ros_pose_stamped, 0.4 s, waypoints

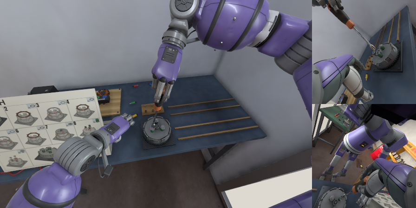R 385 -107 292, 6 18 -98, -87 49 3, 19, tips 19 31 123, 24 62 125, 5 67 125, -10 43 56. L 408 47 95, 41 -3 -91, -59 75 -29, 70, tips 15 -4 125, 21 -89 125, 4 -89 125, -12 -90 122. Base. Camera 132 -20 539, 65 -17 -74, -25 -97 0
right_pose: {position: {x: 0.3853, y: -0.1071, z: 0.2917}, orientation: {x: -0.501, y: 0.860, z: 0.062, w: 0.072}}
right_gripper: {position: 0.0185}
right_thumb: {thumb_x: 0.0193, thumb_y: 0.0309, thumb_z: 0.1234}
right_index: {index_x: 0.0236, index_y: 0.0618, index_z: 0.1246}
right_middle: {middle_x: 0.0048, middle_y: 0.0670, middle_z: 0.1251}
right_ring: {ring_x: -0.0104, ring_y: 0.0429, ring_z: 0.0556}
left_pose: {position: {x: 0.4085, y: 0.0474, z: 0.0949}, orientation: {x: -0.340, y: 0.916, z: -0.087, w: 0.194}}
left_gripper: {position: 0.0699}
left_thumb: {thumb_x: 0.0150, thumb_y: -0.0042, thumb_z: 0.1246}
left_index: {index_x: 0.0210, index_y: -0.0892, index_z: 0.1254}
left_middle: {middle_x: 0.0041, middle_y: -0.0890, middle_z: 0.1253}
left_ring: {ring_x: -0.0124, ring_y: -0.0902, ring_z: 0.1216}
base: {forward: 0.0000, left: 0.0000, turn_left: 0.000}

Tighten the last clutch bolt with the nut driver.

right_pose: {position: {x: 0.3900, y: -0.1069, z: 0.2787}, orientation: {x: -0.500, y: 0.861, z: 0.061, w: 0.072}}
right_gripper: {position: 0.0033}
right_thumb: {thumb_x: 0.0188, thumb_y: 0.0581, thumb_z: 0.1123}
right_index: {index_x: 0.0219, index_y: 0.0500, index_z: 0.1202}
right_middle: {middle_x: 0.0052, middle_y: 0.0484, middle_z: 0.1166}
right_ring: {ring_x: -0.0104, ring_y: 0.0429, ring_z: 0.0555}
left_pose: {position: {x: 0.4081, y: 0.0476, z: 0.0945}, orientation: {x: -0.340, y: 0.916, z: -0.087, w: 0.194}}
left_gripper: {position: 0.0700}
left_thumb: {thumb_x: 0.0152, thumb_y: -0.0048, thumb_z: 0.1248}
left_index: {index_x: 0.0209, index_y: -0.0897, index_z: 0.1253}
left_middle: {middle_x: 0.0041, middle_y: -0.0899, middle_z: 0.1253}
left_ring: {ring_x: -0.0125, ring_y: -0.0904, ring_z: 0.1216}
base: {forward: 0.0010, left: 0.0002, turn_left: 0.000}
